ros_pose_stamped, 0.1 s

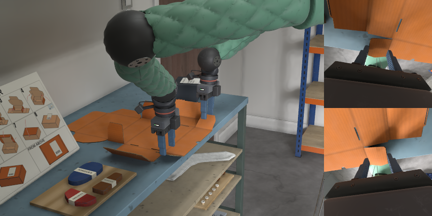R 665 20 47, -2 8 -100, 23 -97 -8, 51. L 588 337 46, 2 -8 -100, 23 -97 9, 51. Base. Camera -385 1430 724, 63 -69 -35, -75 -67 -2
right_pose: {position: {x: 0.6651, y: 0.0204, z: 0.0466}, orientation: {x: -0.993, y: -0.114, z: 0.006, w: 0.042}}
right_gripper: {position: 0.0513}
left_pose: {position: {x: 0.5882, y: 0.3374, z: 0.0459}, orientation: {x: 0.992, y: 0.118, z: 0.006, w: 0.043}}
left_gripper: {position: 0.0514}
base: {forward: 0.0000, left: 0.0000, turn_left: 0.000}

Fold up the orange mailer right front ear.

right_pose: {position: {x: 0.6612, y: 0.0378, z: 0.0654}, orientation: {x: -0.992, y: -0.114, z: 0.009, w: 0.060}}
right_gripper: {position: 0.0492}
left_pose: {position: {x: 0.5925, y: 0.3214, z: 0.0655}, orientation: {x: 0.991, y: 0.118, z: 0.007, w: 0.062}}
left_gripper: {position: 0.0497}
